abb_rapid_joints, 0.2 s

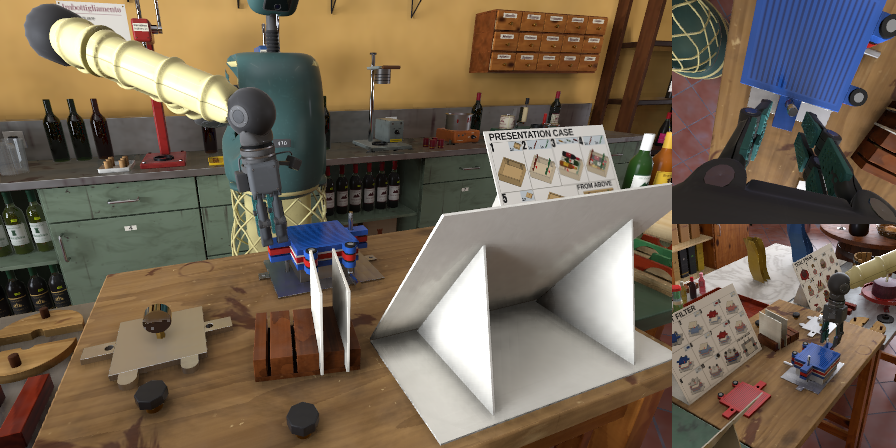R joints 114 33 60 99 112 68 -40, 761 -82 103, -2 9 -100, 99 11 -1, 42. Torso joints 617. Base. Camera 1468 -117 388, -91 22 -36, 23 97 0
MoveAbsJ [114.2,32.6,60.0,99.1,112.3,67.6,-39.6], vmax, fine, tool0;
g_MoveTo 41.8;
Set_torso [617.0];
Set_base [0.0,0.0,0.0];

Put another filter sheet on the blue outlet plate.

MoveAbsJ [116.6,34.4,60.7,98.8,113.7,69.2,-38.8], vmax, fine, tool0;
Set_base [-0.2,0.0,0.0];
